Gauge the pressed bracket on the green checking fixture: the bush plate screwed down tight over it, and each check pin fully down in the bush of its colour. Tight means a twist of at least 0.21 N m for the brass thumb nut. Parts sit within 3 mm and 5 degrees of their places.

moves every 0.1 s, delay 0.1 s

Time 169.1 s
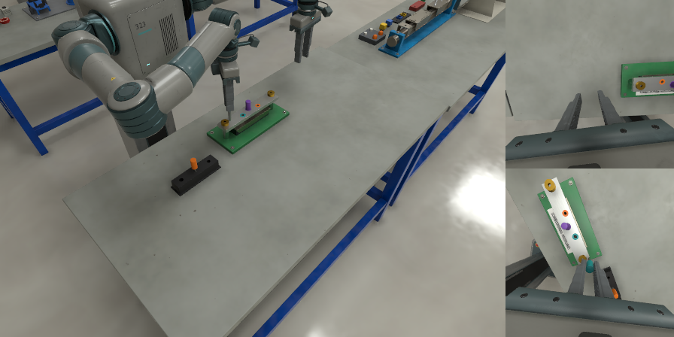C549 R484671467499600499528500404018e439615393 L547672539500600500436501423040e542615623

R521509538500489498500
R513511525501493499500
R507511515501496499500
R503509507
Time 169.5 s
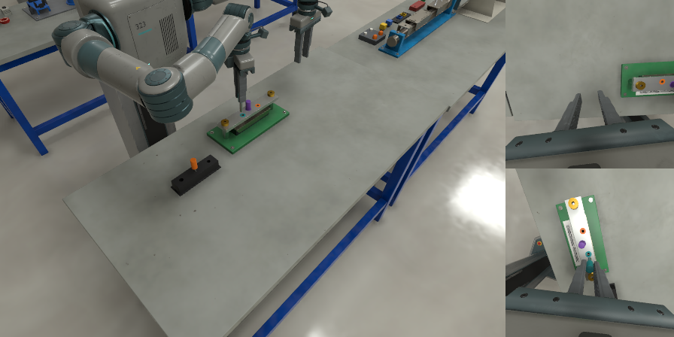C549 R491674481500600500540500409018e452614405 L547672539500600500436500423040e543615622

R500506503
hold
hold
hold
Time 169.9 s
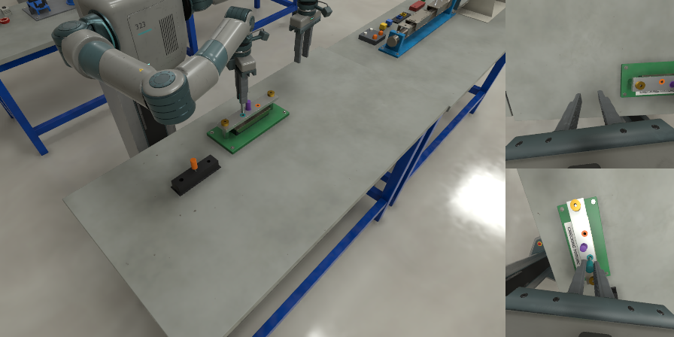C549 R492677482500600500541500409018e453617407 L547672539500600500436500423040e543615622

R499499499
hold
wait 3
R499501500
R499504499
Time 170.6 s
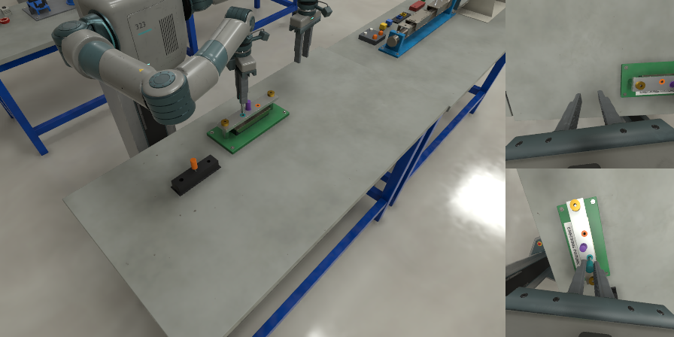C549 R492677482500600500541500409018e453617407 L547672539500600500436500423040e543615622

R499505499
R498505499
R498505500
R498506500
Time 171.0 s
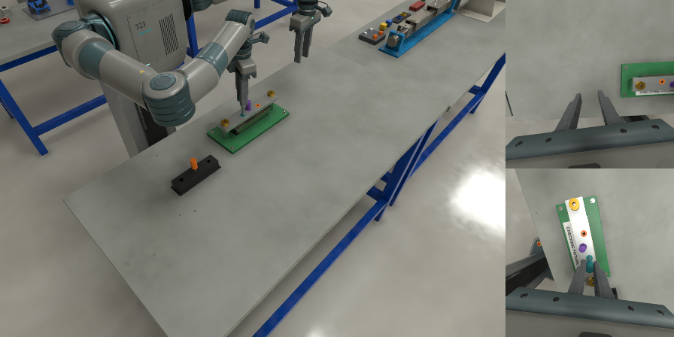C549 R492679481500600500541500409018e453618406 L547672539500600500436500423040e543615622

R499506500
R499506500
R499505500
R499505500
